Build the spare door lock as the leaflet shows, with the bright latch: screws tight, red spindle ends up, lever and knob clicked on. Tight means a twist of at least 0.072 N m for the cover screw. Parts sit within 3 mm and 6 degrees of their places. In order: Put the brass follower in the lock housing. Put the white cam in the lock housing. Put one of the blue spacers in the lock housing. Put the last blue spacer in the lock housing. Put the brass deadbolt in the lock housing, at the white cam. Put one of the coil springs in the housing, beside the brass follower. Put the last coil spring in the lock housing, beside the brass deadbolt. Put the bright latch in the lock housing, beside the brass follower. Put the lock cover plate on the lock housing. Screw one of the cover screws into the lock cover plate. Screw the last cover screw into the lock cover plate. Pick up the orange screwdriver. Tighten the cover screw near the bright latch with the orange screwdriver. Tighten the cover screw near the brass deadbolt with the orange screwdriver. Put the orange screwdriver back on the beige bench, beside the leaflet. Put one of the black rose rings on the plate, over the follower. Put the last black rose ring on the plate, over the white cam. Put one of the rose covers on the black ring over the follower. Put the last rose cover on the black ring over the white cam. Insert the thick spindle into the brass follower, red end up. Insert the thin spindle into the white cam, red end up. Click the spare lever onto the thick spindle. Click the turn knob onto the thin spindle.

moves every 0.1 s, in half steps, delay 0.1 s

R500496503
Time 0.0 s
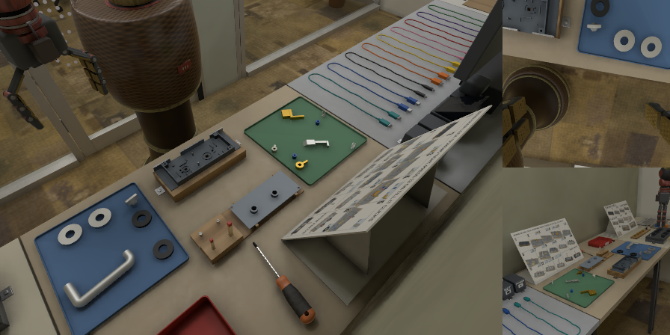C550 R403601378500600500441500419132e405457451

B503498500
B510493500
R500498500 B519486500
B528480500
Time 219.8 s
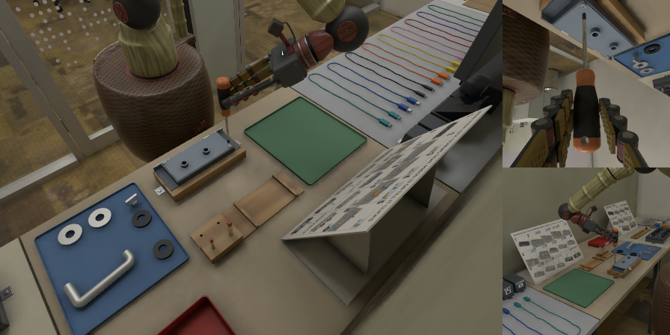C550 R485606396416555496505500400032e463514447

R414478481500442500500
R401490477500434500500
R401498475500432500500
R403504473500432500500
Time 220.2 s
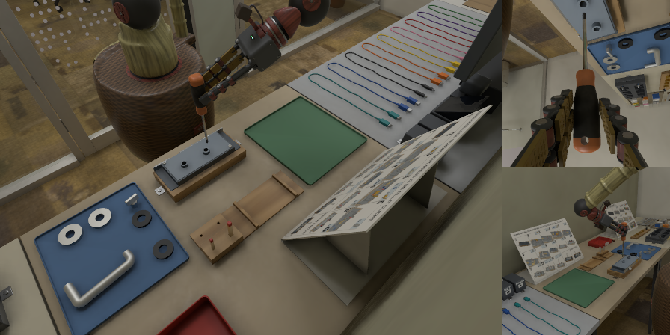C550 R465602391428555458550499413032e440504462

R405504473501432501500
R410506477501436501500
R420508484500444500500
R442512490500458500500
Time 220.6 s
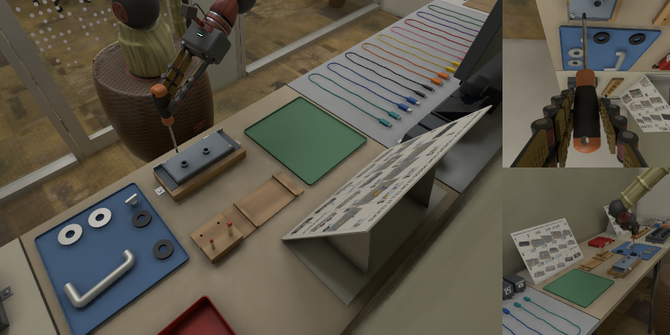C550 R448604386451555432581500441032e411501479

R463514493500472500500
R483512495
R494506497501496501500
hold
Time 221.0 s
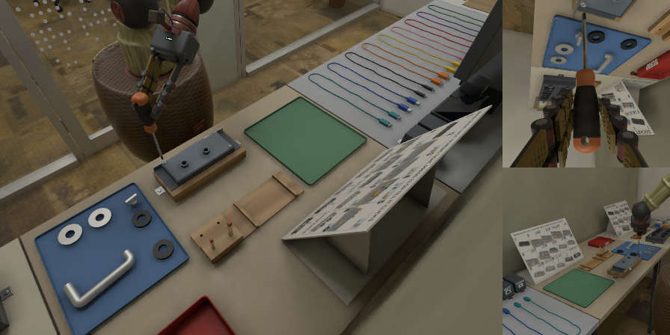C550 R441607385463555425590499456032e404502485

R497498500500500500500
R496498502
hold
hold
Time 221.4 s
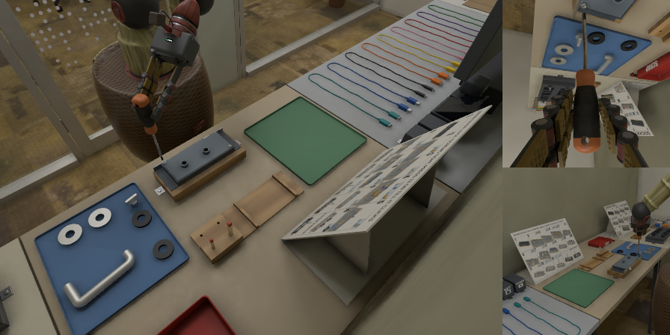C550 R442607385463555425590500456032e404502485

hold
hold
R497500500500484500500
R496502502500470500500
R492504506499462499500
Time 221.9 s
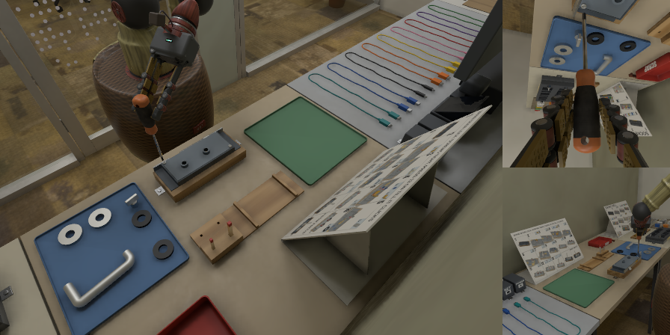C550 R442608385469555422593500463032e399503489

R493504505499464499500
R494508503500474500500
R499510501500486500500
R500510500500494500500
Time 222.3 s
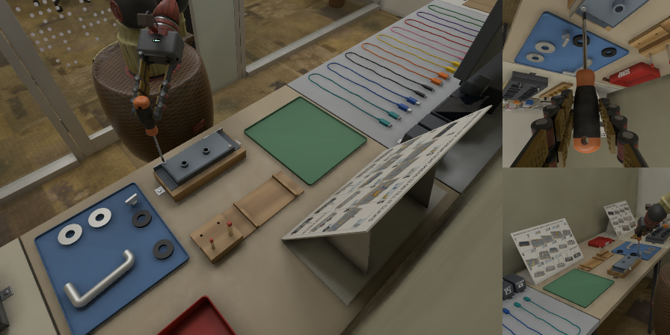C550 R440609386487554417599500484032e392506499

R500510497
R499508499
hold
hold
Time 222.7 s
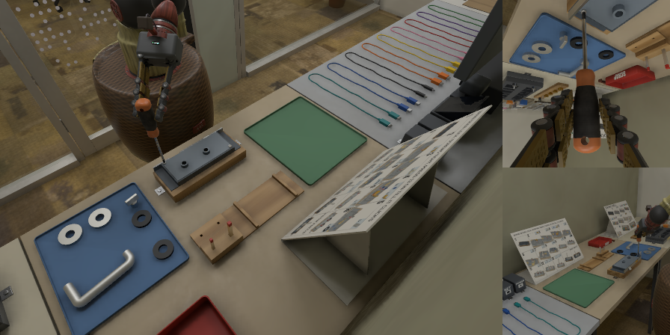C550 R441610386488553416599500486032e392507499

hold
R500506497501516499500
R503506497500534500500
R507506493500548500500
